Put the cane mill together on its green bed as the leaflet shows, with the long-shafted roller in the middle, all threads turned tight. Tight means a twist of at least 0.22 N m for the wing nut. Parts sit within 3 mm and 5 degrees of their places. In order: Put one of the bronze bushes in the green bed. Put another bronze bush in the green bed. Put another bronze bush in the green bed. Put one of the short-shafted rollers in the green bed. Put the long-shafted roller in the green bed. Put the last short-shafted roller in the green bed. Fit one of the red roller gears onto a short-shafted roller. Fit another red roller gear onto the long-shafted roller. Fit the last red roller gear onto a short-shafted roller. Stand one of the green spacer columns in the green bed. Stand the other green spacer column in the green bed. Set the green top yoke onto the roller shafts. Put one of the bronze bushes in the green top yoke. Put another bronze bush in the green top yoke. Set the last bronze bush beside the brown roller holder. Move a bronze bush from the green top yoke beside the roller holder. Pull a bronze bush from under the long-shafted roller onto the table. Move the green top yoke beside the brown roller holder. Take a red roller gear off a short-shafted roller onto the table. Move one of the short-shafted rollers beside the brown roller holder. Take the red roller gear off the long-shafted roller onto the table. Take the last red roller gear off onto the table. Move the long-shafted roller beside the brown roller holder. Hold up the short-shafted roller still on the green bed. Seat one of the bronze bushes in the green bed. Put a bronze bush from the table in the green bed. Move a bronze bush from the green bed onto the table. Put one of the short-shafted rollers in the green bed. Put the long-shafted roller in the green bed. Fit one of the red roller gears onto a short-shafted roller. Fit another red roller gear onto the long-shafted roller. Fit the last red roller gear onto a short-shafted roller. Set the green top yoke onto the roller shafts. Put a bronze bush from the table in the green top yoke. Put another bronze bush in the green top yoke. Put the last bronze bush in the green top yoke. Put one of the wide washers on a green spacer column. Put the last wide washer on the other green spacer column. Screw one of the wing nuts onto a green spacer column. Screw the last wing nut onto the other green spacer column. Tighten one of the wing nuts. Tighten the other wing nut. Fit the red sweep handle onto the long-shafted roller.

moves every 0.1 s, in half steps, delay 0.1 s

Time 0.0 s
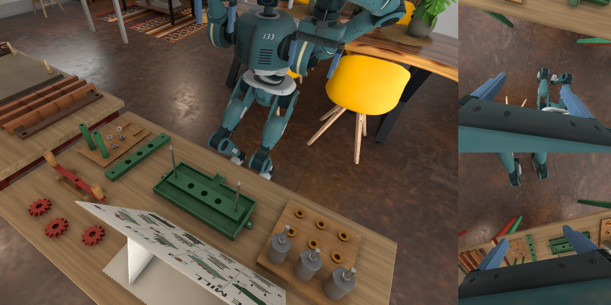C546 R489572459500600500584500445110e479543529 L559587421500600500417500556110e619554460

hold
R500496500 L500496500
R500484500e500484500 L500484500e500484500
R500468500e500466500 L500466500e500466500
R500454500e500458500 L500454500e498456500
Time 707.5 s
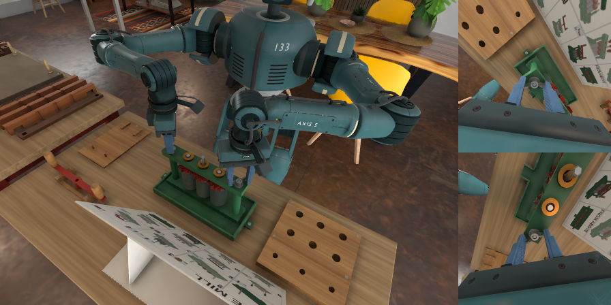C546 R460625376500600499513499401036e412582433 L508625346499600499401499487036e583577352

R500500502500584500500 L500500500498584500500
R500500502500604500500 L502500500498604500500e500502500
R500500502500614500500 L502500500498614500500
R500500502498618498500e500490502 L502500500498618498500
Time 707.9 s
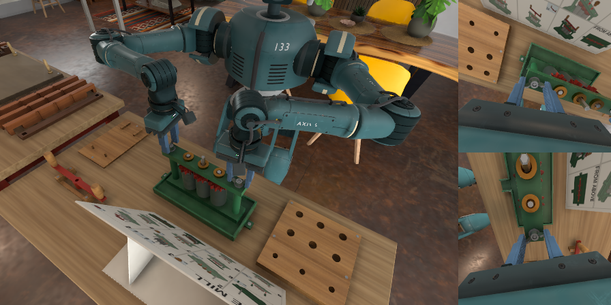C546 R460625376499600499449499414036e412581433 L507625346499600499414500550036e583578352

R500500502498618498500 L502500500498618498500
R500500502500618500500 L502500500498618498500
R500502502500618500500 L502500500498618498500e500504500
R500502502500618500500 L504500498496618498500
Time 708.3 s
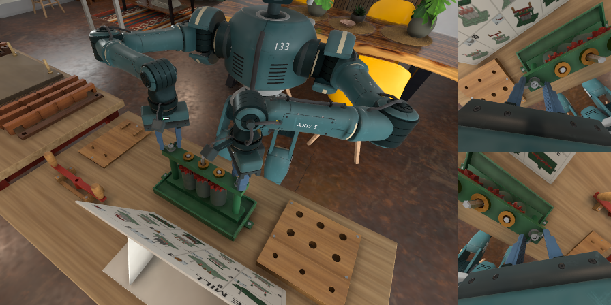C546 R460625376500600499401499484036e412580433 L507625347499600500483500599036e583579352

R500502502500618498500 L504500498496618498500
R502502502500618498500e500490502 L504500498496618498500e500498500
R502502502500598498500 L502500498496598498500
R502502502500566498500 L502500498496566500500
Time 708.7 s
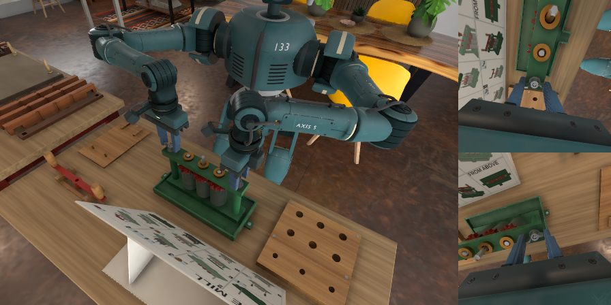C546 R460625376499600498424500565036e412579433 L507626347499600500564500576036e583580352

R502502502500546498500 L502500496496544500500
R502502502500540498500 L502500496498538500500
R502502502500538498500 L502500496498538500500
R502502502500538498500 L502500496498540500500
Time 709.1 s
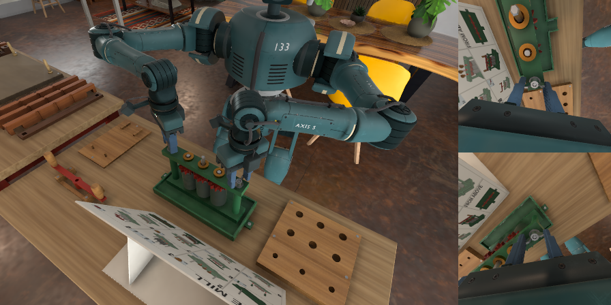C546 R460625376499600499451501587036e412578433 L507626347500600500587500550036e582580352

R502502502500550498500 L502500496498550500500
R502502502500566498500 L502500496498564500500e502498500
R502502502500556498500 L502500496498554500500
R502502502500526498500 L502500496498526502500
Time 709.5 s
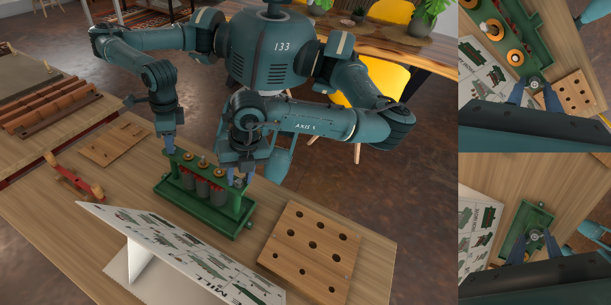C546 R460625376499600499490501599036e412578433 L507626347500600500599500511036e582581352

hold
L502500496498500500500
hold
R500500500500500500500 L500500500500500500500
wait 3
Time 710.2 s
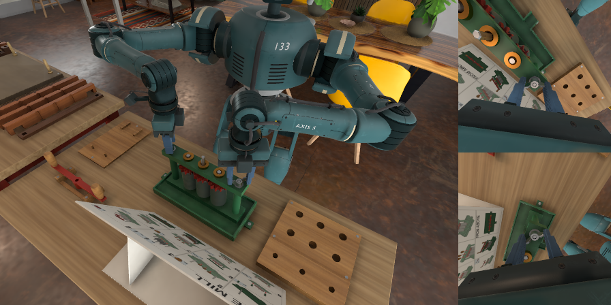C546 R460625376499600499496501600036e412578433 L507626347500600500600500504036e583581352

hold
R500500500500500500510 L500500500500500500510
R500500500500500500509 L500500500500500500509
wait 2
R500500500500478500500 L500500500498478500500
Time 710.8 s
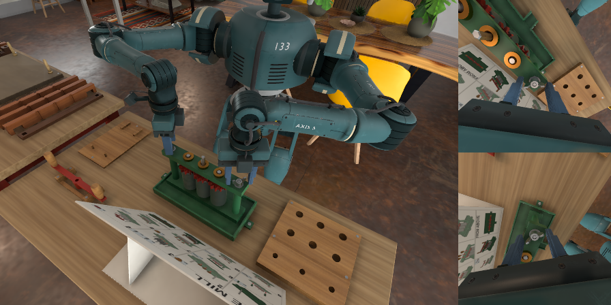C546 R460625376499600499496501600045e412578433 L508626347500600500600500504045e583581352

R502500500500438500500 L502500498498438500500
R502500502500404500500 L502500496500406500500
R500500500500388500500 L500500498500390502500e500498500
R500502500500382500500 L500500500500382502500
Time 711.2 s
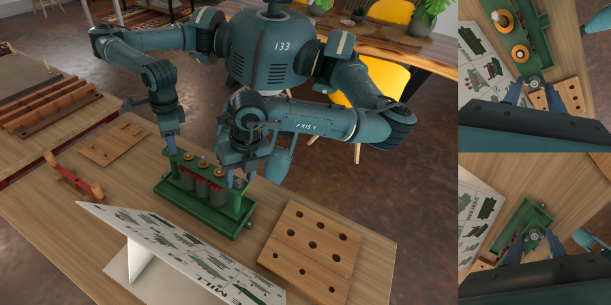C546 R461625376499600499457501590045e412578433 L508626346500600499590501543045e583581352

R500500500500382500500 L500500500502382500500e500494500
R500500500500384502500 L500500500502382500500
R500500500500382502500 L500500500502382500500
R500502500500382500500 L500500500502384502500e500496500
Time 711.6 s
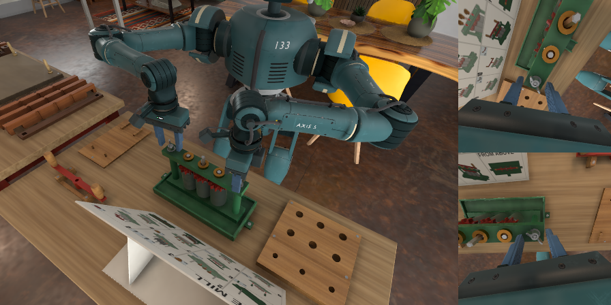C546 R460625376499600499403500525045e412579433 L508625346500600499524501597045e583580352

R500500500500382500500 L500500500500382502500
R500500500500382500500 L500500500500382500500
R500498500500382502500 L500500500502382500500e502490502
R500500500500382502500e502500498 L500500500502382500500
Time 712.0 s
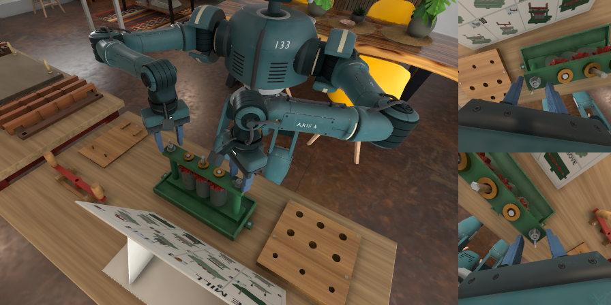C546 R461625376500600499419499441045e412581433 L508626346499600498441501581045e583580352

R500500500500382500500 L500498500502382502500
R500498500500384500500 L500498500500384502500
R500500500500388502500 L500502500502390500500
R500500500500412502460 L500502500502414500460
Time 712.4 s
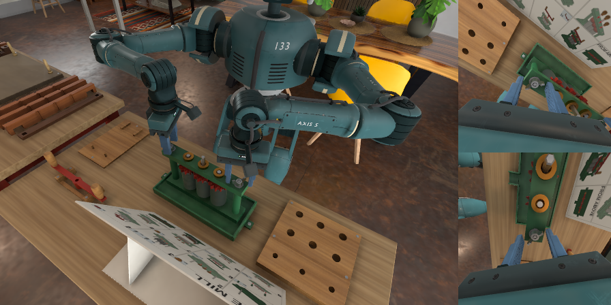C546 R460625376500600499493499400045e412582433 L508625346499600499400499507045e583578352

R500500500502454500460 L500500500500454500460
R500500500502488500460 L500500502500488500460
R500500500500500500490 L500498502500500500490
R500500500500500500490 L500498502500500500490
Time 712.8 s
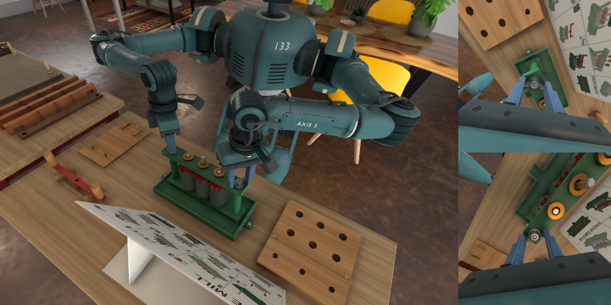C546 R460625376500600499533499406037e412582433 L508626346500600499406499467037e583578352

R500500500500500500490 L500498502500500500490
R500500500500520500500 L500500502500520500500
R500500500500562500500 L500500502500562500500
R500500502500596500500 L500500502500596500500e500500500
R500500502500612498500 L500500502498612500500
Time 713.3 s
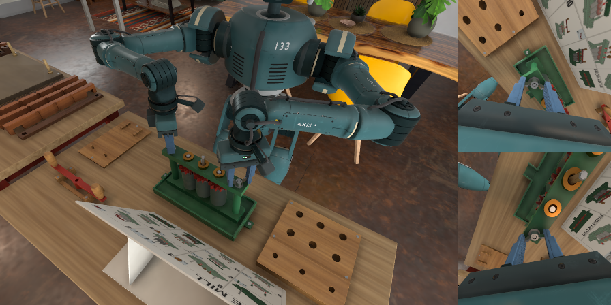C546 R460625376499600499513499401037e412582432 L508626346499600499401499487037e583578352

R500500502500618498500e500488502 L502500502498618500500
R500500502500618500500 L502500502498620500500
R500500502500618500500 L502500500498620498500
R500502502500618500500 L504500500498620498500e502500500
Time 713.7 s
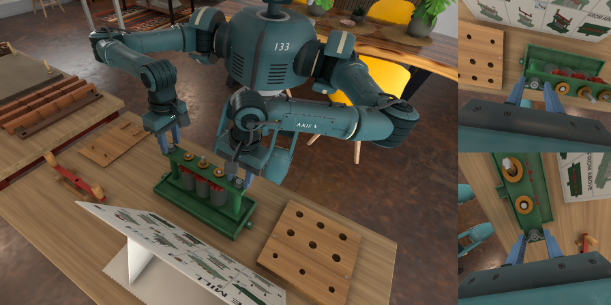C546 R460625376500600499434499425037e412580433 L507626346499600499424500565037e583579352

R500502502500618500500 L504500500498620498500
R500502502498618498500 L504500500496620498500
R500502502498618498500 L504500498496620498500e500500500
R500502502500618498500 L504500498496620498500
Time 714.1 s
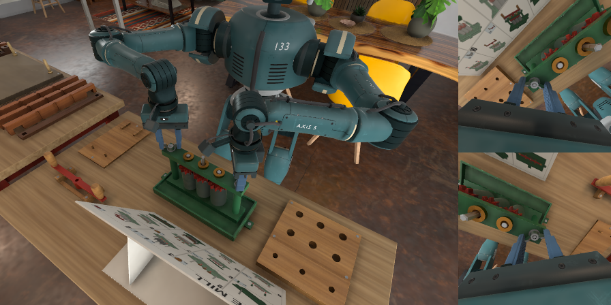C546 R460625376499600499400499503037e412580433 L507626347498600500502500600037e583580352

R502502502500618498500 L504500498496618498500
R502502502500618498500 L504500496494618498500
R502502502500616498500 L504500496494616500500e502500500
R502502502500612498500e498492504 L504502496496612500500
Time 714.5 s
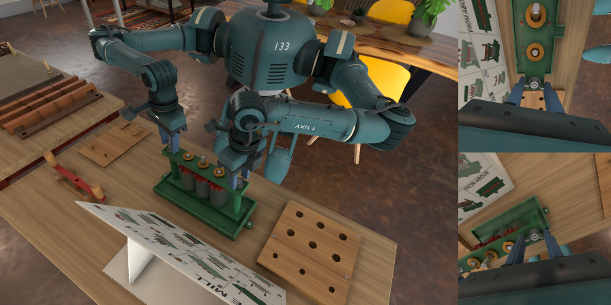C546 R460625376499600499438500579037e412579433 L507626347500600500578500562037e582581352

R502502502498588496510 L502502496496588502510
R502502502498546498508 L502502496498546502508
L502500496
L500500498498502500500
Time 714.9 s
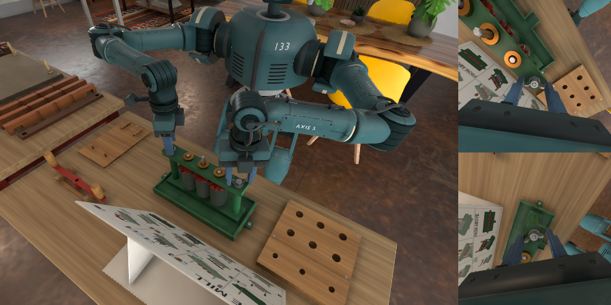C546 R460625376499600499495501600045e412578433 L508626347500600500600500506045e583582352

R500500500500486500500 L500500500498486500500
R500500500500456500500 L500500500500458500500
R500500498500426500500 L500500500500426500500e500496500
R500500500500402500500 L500502500500402502500
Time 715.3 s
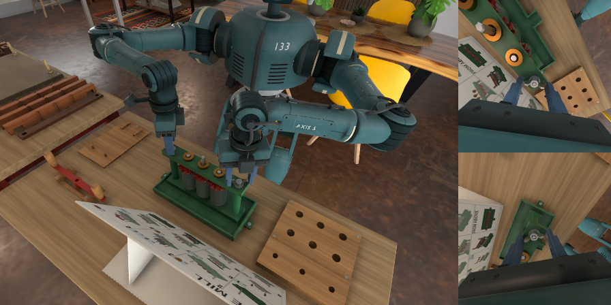C546 R461625376499600499481501598045e412578433 L508626346500600499598501519045e583582352

R500502500500388500500 L498502500502388502500e500496500
R500504500500382502500 L500502500502382502500
R500502500500382502500 L500500500502382500500
R500500500500382502500 L500500500502382500500e498496500
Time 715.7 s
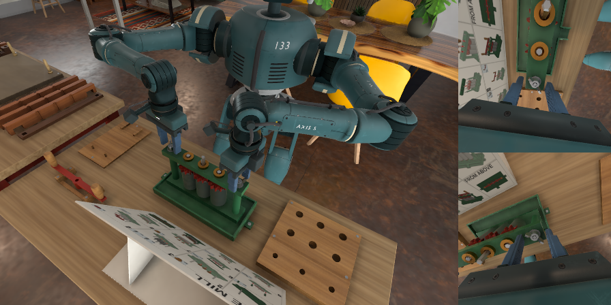C546 R460626376500600499417500556045e412580433 L508626346499600499555502583045e583581352

R500500500500382500500 L500500500502382500500
R500502500502382500500 L500500500500382500500e504492502
R500502500500382502500e502502498 L500502500500382500500
R500500500500382502500 L500500500502382502500
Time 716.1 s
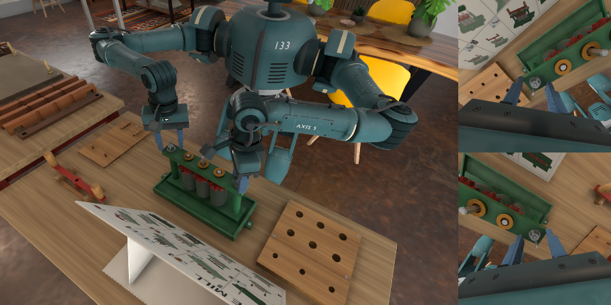C546 R460626376500600499404500472045e412581433 L508626346500600499471501596045e583580352

R500498500500382500500 L500500500502382502500
R500504500502382500500 L500504500502382500500
R500502500500382500500 L500502500502382500500
R500502500500382500500 L500500500500382500500
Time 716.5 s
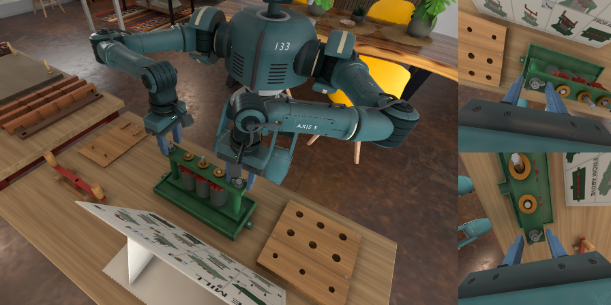C546 R460626376500600499461499408045e412582433 L508627346499600499408500539045e583579352

R500500500500382502500 L500500500500382500500e500494500
R500500500500382502500 L500502500500382502500
R500502500500382500500 L500502500502382502500e506490502
R500502500500382500500e502502498 L500502500502382502500
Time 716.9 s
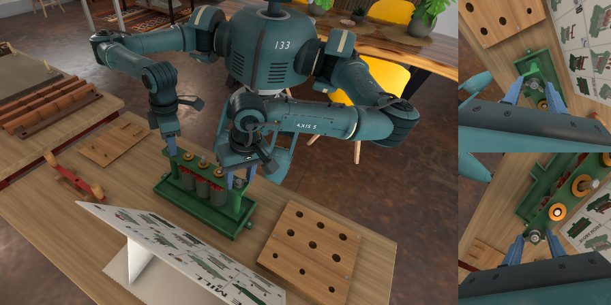C546 R460626376499600499546499411045e412583433 L508627346499600498411499454045e583579352

R500500500500390502500 L498498500500390500500
R500500500500406502500 L500500502500406500500
R500502500500434500460 L500502500502434500460
R500500500500468500460 L500500498500468500460
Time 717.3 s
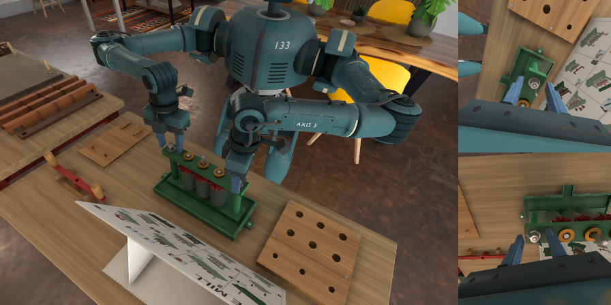C546 R461627376499600499596500471045e412583433 L508627347500600499471498404045e583577352

R500500500500492500460 L500500500500492500460
R500500500500500500466 L500500502500500500465
L500500500
hold
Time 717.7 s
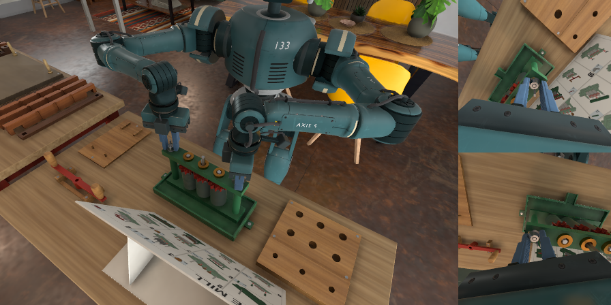C546 R460626376499600499599500485017e412584433 L508627347500600499485499401017e583577352

hold
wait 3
R502500500500522500500 L500500498500522500500
R502500500500548500500 L500500498500548500500
R502500500500576498500 L500500498500576500500
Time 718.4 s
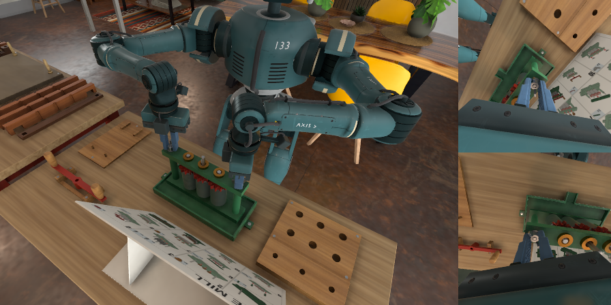C546 R460626376499600498598500479016e412583433 L508627347500600499479499402016e583577352

R500500500500596498500 L500500498498596500500
R500500500500606498500e498494504 L500500498498606500500
R500500500500606498500 L500500498498608500500e500504500
R500500500500608498500 L500500498498608500500
